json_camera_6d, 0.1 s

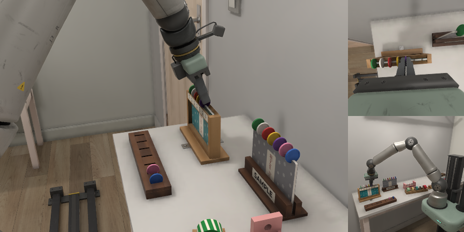R 76 -46 893, 36 81 46, 24 39 -89, 3. Base. Camera 473, -4 -91 -41
{"arm": {"position": [0.076, -0.046, 0.893], "rotation": [0.900, -0.432, 0.055, 0.241, 0.390, -0.889], "gripper": 0.003}, "base": [0.000, 0.000, 0.000]}

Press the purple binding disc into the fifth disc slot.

{"arm": {"position": [0.074, -0.038, 0.897], "rotation": [0.901, -0.430, 0.055, 0.241, 0.392, -0.888], "gripper": 0.000}, "base": [0.000, 0.000, 0.000]}
